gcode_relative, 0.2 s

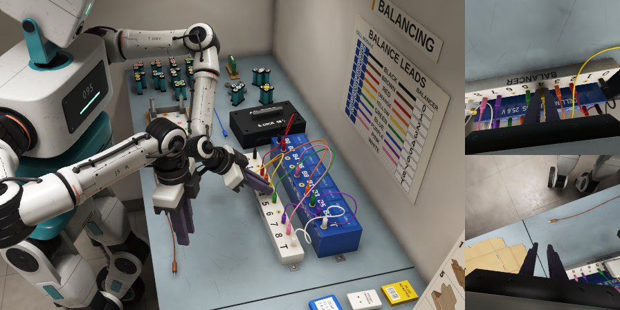R 460 -220 193, 9 0 -100, 0 100 0, 24. L 581 113 57, 64 36 -68, -47 88 2, 10. Base. Camera 730 -879 982, -19 75 -63, 97 25 0

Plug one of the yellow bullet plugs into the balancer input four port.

T2 G91 G1 X0.0 Y0.0 Z0.0 A0.0 B0.0 C0.0 S24.1
